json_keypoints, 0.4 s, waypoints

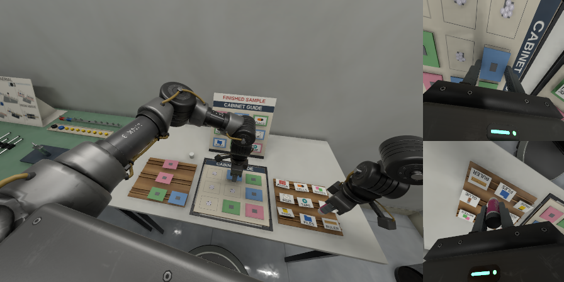R 409 -330 104, 0 0 -100, -71 71 0, 25. L 497 12 26, 0 0 -100, 100 9 0, 51. Base. Head 16 47. Camera 127 22 638, 66 19 -73, 28 -96 0
{"right": {"points": [409.3, -330.0, 224.5, 425.0, -345.9, 104.5, 393.2, -314.2, 104.5]}, "left": {"points": [496.9, 13.0, 145.9, 532.3, 15.7, 25.8, 461.3, 9.2, 25.9]}, "base": [0.0, 0.0, 0.000], "head": [0.281, 0.819]}

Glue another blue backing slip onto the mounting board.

{"right": {"points": [409.3, -329.7, 224.7, 416.2, -336.8, 104.7, 402.0, -322.7, 104.7]}, "left": {"points": [496.9, 13.8, 132.7, 538.1, 17.8, 12.6, 455.3, 8.7, 12.8]}}
